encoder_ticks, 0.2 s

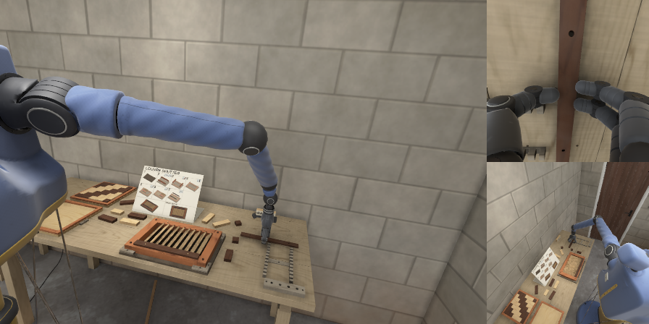R joints 29 86 -74 67 -43 12 96, 404 -1004 11, 5 -2 -100, 94 -34 6, 22, tips 0 -24 159, 15 20 160, -15 20 160. Torso joints 922. Base. Camera -637 -641 790, 94 -18 -29, -16 -98 9
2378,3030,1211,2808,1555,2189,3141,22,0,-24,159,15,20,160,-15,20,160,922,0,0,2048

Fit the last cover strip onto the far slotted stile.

2385,3056,1222,2842,1534,2188,3147,7,0,-7,149,15,7,153,-15,6,153,922,0,0,2048
